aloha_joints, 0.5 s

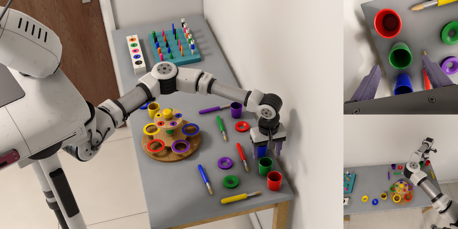R joints -16 94 98 78 84 84 51, 794 -233 103, -1 1 -100, -92 39 1, 72. Torso joints 625. Base. Camera -9 -1046 1334, 36 65 -67, 83 -55 -10
[-0.278, 1.638, 1.705, 1.366, 1.473, 1.462, 0.893, 0.65, 0.625, 0.000, 0.000, 0.000]

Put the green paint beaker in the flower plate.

[-0.279, 1.620, 1.719, 1.365, 1.492, 1.439, 0.884, 0.65, 0.625, 0.000, 0.000, 0.000]
